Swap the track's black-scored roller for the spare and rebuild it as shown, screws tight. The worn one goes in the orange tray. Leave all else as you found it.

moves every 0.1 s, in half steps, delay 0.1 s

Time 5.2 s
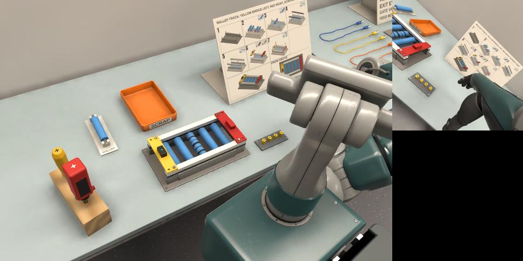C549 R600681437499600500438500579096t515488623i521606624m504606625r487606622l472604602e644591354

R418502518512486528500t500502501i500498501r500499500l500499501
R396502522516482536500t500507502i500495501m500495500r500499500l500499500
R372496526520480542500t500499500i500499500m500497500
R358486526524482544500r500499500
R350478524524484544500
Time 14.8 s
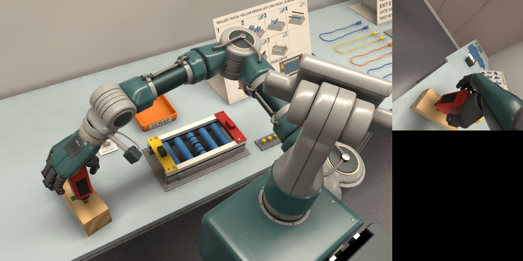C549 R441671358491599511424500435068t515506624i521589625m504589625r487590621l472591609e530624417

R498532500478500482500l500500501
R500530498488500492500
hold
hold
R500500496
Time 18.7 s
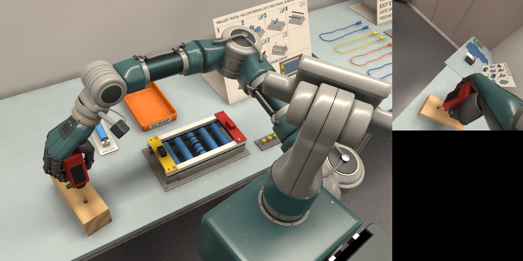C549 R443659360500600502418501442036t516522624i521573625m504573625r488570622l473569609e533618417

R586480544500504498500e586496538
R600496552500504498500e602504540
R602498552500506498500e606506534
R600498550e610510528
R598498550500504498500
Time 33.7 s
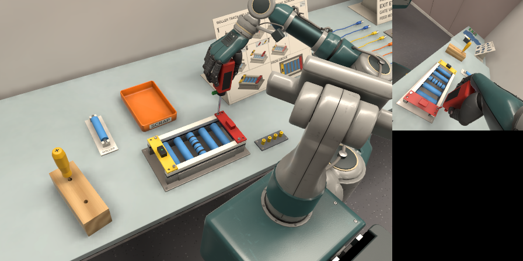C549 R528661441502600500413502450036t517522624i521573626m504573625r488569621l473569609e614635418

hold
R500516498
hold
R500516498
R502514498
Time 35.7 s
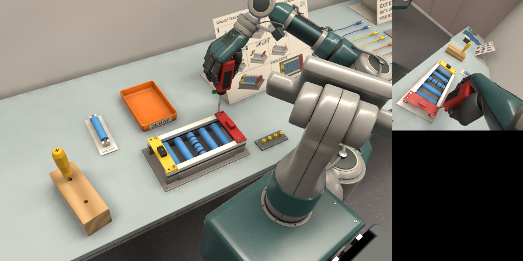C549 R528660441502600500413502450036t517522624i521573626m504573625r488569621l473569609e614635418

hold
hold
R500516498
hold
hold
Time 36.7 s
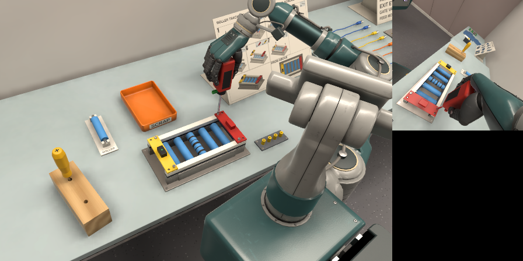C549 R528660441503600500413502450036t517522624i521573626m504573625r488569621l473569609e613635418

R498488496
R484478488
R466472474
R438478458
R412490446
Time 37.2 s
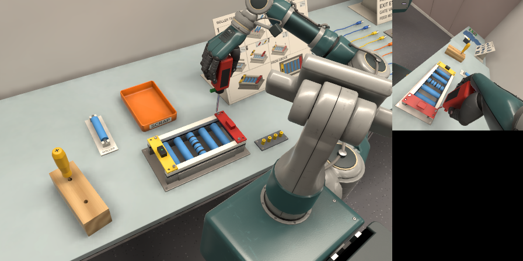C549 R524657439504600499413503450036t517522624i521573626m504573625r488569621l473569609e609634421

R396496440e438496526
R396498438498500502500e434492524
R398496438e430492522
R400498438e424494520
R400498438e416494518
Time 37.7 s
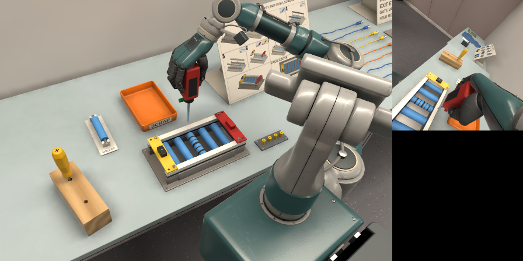C549 R499656424503600499413502450036t517522624i521573626m504573625r488569621l473569609e591632427

R406500442e422490512
R430508458
R460518474
R486512490
R496506494
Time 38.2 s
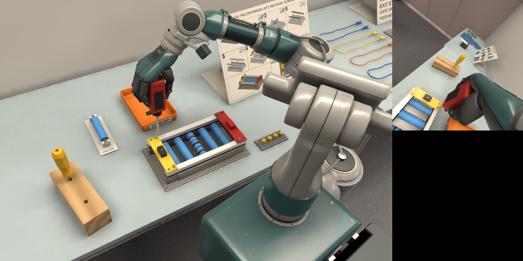C549 R481659414503600499413502450036t517522624i521573626m504573625r488569621l473569609e578631429

hold
hold
hold
R498500498
R496506498
R496514498
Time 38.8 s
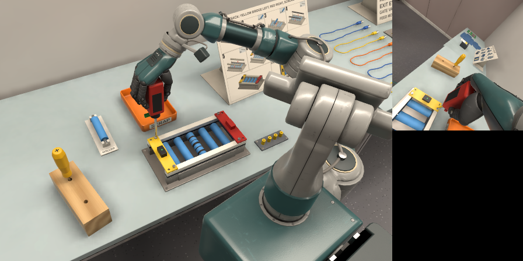C549 R481660414502600499413501450036t517522624i521573626m504573625r488569621l473569609e578632429

R498520496
R500522496
R500522498
R500520500
R500518500
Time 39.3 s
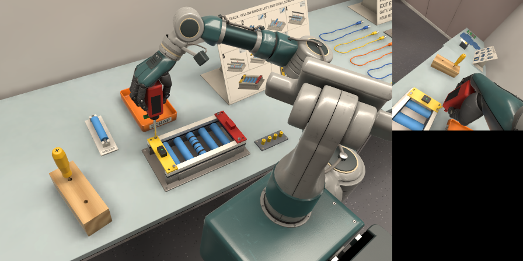C549 R480661414501600499413501450036t517522624i521573626m504573625r488569621l473569609e578633429

hold
hold
R502518498
hold
hold
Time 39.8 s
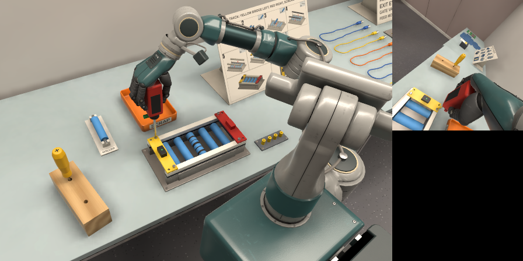C549 R480661414502600499413501450036t517522624i521573626m504573625r488569621l473569609e578633429

R502518498
hold
R502516498
hold
hold
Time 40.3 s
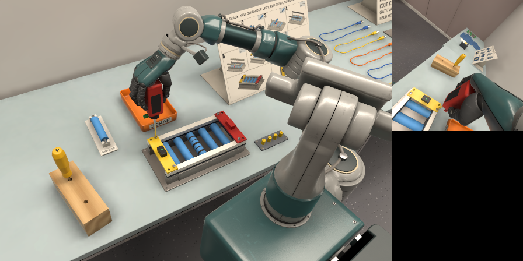C549 R480660414502600499413501450036t517522624i521573626m504573625r488569621l473569609e578633429

R502516498
hold
hold
R500516498
hold
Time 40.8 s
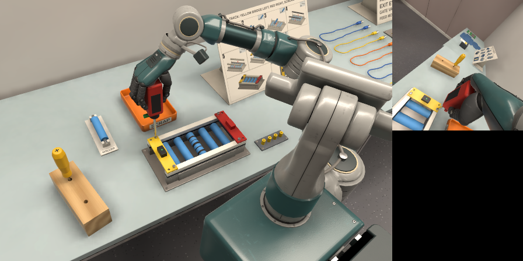C549 R480660414502600499413501450036t517522624i521573626m504573625r488569621l473569609e578633429

hold
R502516498
hold
R502516498
hold
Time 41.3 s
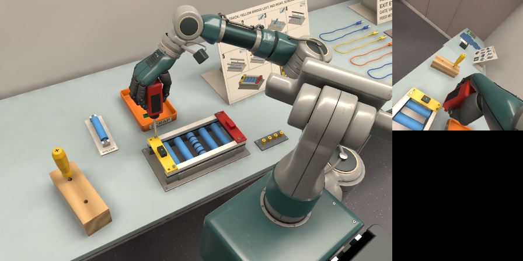C549 R480660414502600499413501450036t517522624i521573626m504573625r488569621l473569609e577632429

hold
hold
R502514498
hold
R502516498
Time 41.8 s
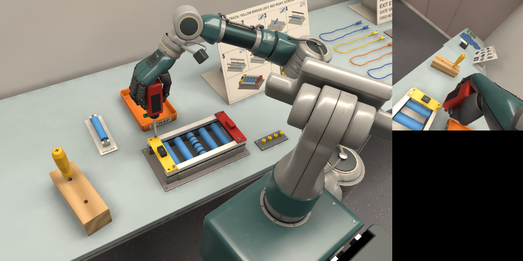C549 R480660414502600499413501450036t517522624i521573626m504573625r488569621l473569609e577632429

hold
hold
hold
hold
hold
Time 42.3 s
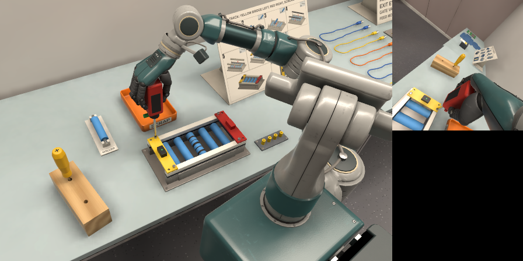C549 R480660414502600499413501450036t517522624i521573626m504573625r488569621l473569609e578632429

hold
hold
hold
hold
hold
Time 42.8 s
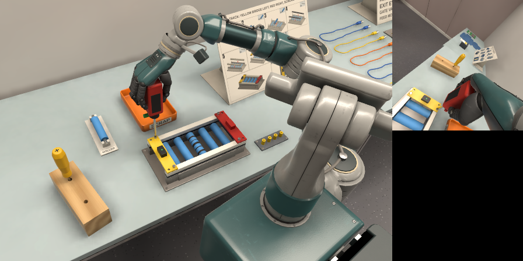C549 R480660414502600499413501450036t517522624i521573626m504573625r488569621l473569609e578632429

hold
hold
hold
hold
hold
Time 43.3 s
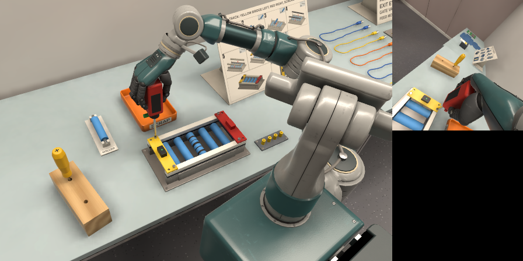C549 R480660414502600499413501450036t517522624i521573626m504573625r488569621l473569609e578632429

hold
hold
hold
hold
hold
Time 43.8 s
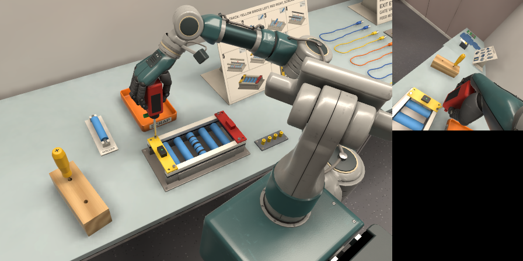C549 R480660414502600499413501450036t517522624i521573626m504573625r488569621l473569609e578632429

hold
hold
hold
hold
hold
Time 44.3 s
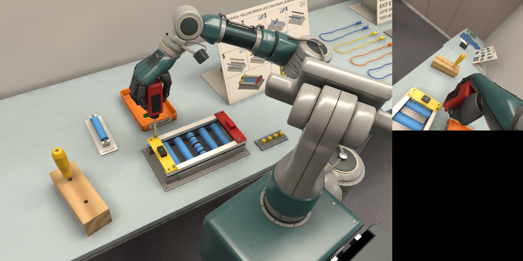C549 R480660414502600499413501450036t517522624i521573626m504573625r488569621l473569609e578632429

hold
hold
hold
hold
hold
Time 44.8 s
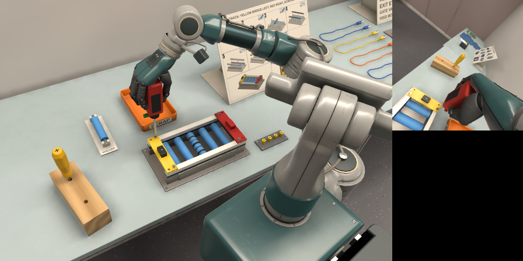C549 R480660414502600499413501450036t517522624i521573626m504573625r488569621l473569609e578632429

hold
hold
hold
hold
hold
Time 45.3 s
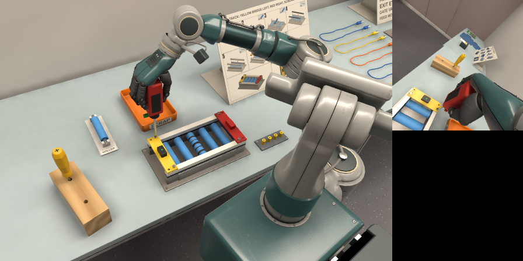C549 R480660414502600499413501450036t517522624i521573626m504573625r488569621l473569609e578632429

hold
hold
hold
hold
hold
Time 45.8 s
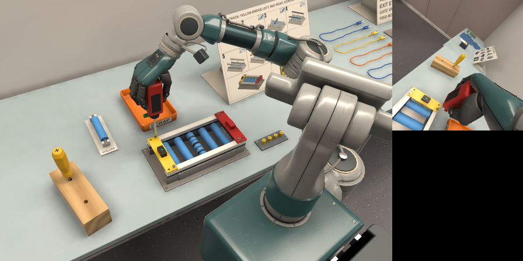C549 R480660414502600499413501450036t517522624i521573626m504573625r488569621l473569609e578632429

hold
hold
hold
hold
hold
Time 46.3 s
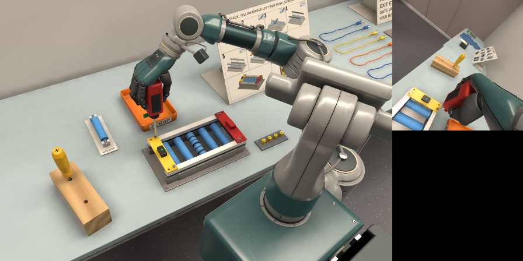C549 R480660414502600499413501450036t517522624i521573626m504573625r488569621l473569609e578632429

hold
hold
hold
hold
hold
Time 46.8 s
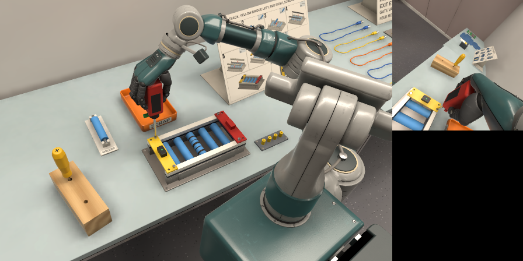C549 R480660414502600499413501450036t517522624i521573626m504573625r488569621l473569609e578632429

hold
hold
hold
R500492496
R496472490500498498500
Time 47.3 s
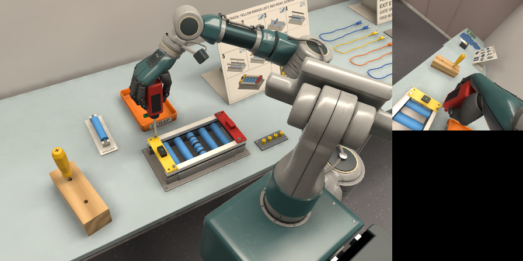C549 R480660414502600499413501450036t517522624i521573626m504573625r488569621l473569609e577632429

R476462462500494500500
R456466430500492500500e452478500
R440482406500488500500e434480498
R434492402500488502500e424482494
R434498404500488502500
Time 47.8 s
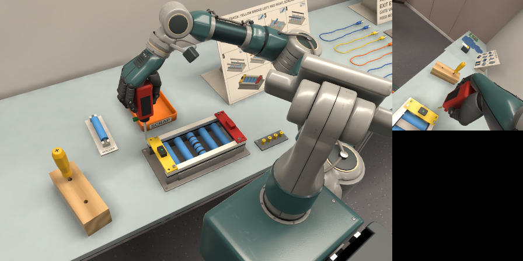C549 R471654401503600499417502445036t517522624i521573626m504573625r488569621l473569609e564628428

R434496404500488502500
R434498404500488502500
R434498402500488502500e414490476
R434498402500488502500e412490470
R434498402500488502500e412486464
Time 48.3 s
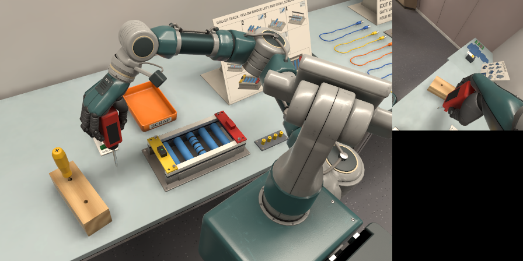C549 R455654377502600499423501436036t517522624i521573626m504573625r488569621l473569609e543625423

R438502408500490502500t502530491
R446508420500492502500
R466520448498494502500
R486530474
R498524494
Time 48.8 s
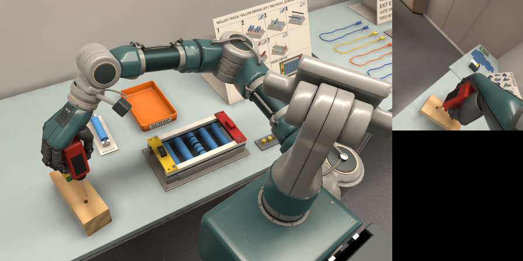C549 R442657359501600499428500430036t517522624i521573626m504573625r488569621l473569609e528626416

hold
hold
hold
R498498498502500498500
R498502498504500498500
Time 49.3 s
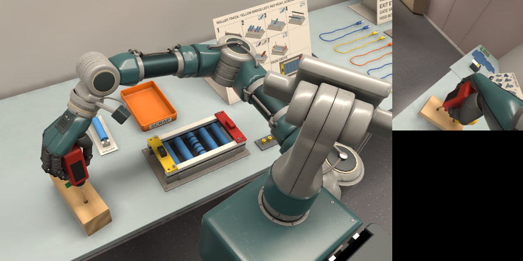C549 R442660359501600499428500430036t517522624i521573626m504573625r488569621l473569609e528627416

R498516498504500498500
R500534496
R500554496e498526502
R500564498e502532504
R502580500e502538504
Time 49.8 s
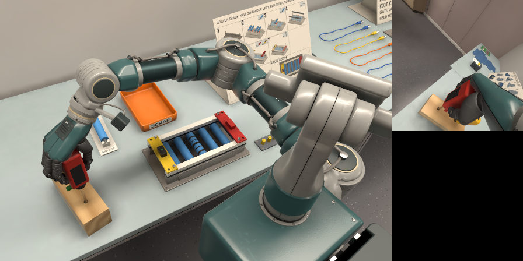C549 R442664359500600500428500431035t520522624i521573625m504572624r488567621l473569609e528629416

R500592502e502544504
R496544500e502522502
Re500502504
hold
hold
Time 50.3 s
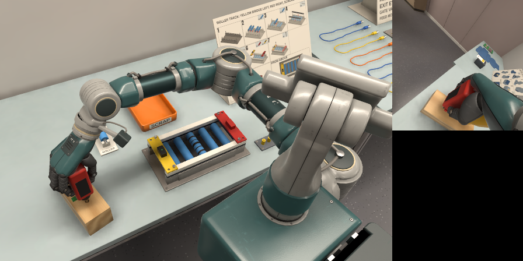C549 R442676359502600500428501430036t519522624i521573626m504572625r488568621l473569609e528634417

hold
R500500500t500516496i500491498m500495499r500498500
Rt499500500i500499500m500499500r500499500
Rt500499500i500501500m500501500r500501500l500501500
Rt500499500i500502500m500502500r500502500l500502500
Rt500499500i500502500m500502500r500503500l500503500
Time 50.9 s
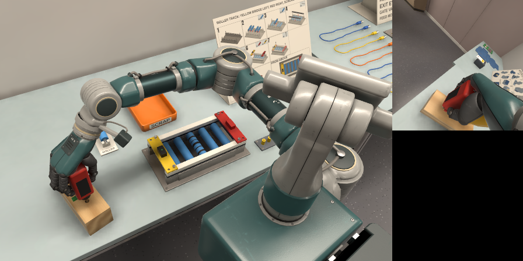C549 R442677359502600500428501430040t519519624i521575626m504574625r488569622l473570609e528634417

Rt500498500i500502500m500503500r500503500l500504500
Rt499492500i500507500m500508500r500511500l500512500
Rt498490500i500509500m500510500r500512500l500512500
R500500496t497492500i500506500m500506500r500511500
Rl500504500
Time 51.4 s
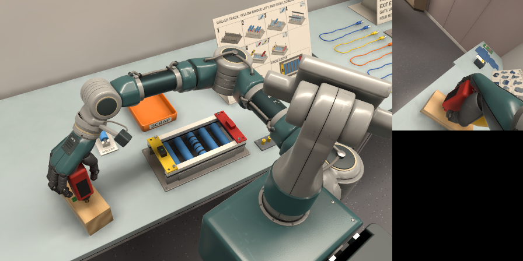C549 R442676359502600500428501430058t517511625i521584626m504583625r488581622l473583609e528634417

Rl500503500
Rt499500500
R500488498t499495500i500505500m500506500r500505500l500506499
R500468498t500490500i500511500m500511500r500511500l499510497
R500446498t500485500i500514500m500515500r500515500l499512495
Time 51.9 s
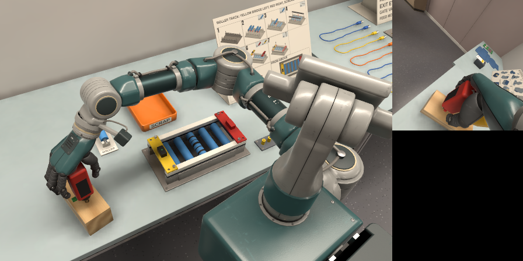C549 R442674359502600500428501430071t515504625i521590626m504590625r487590622l473593608e528633417

R500432496t500484498i500515498m500516500r500515500l500509496
R500424496i500510498r500508500l500507496e494456492
R500420496m500506500r500506500l499506497
R500428496
R500444496
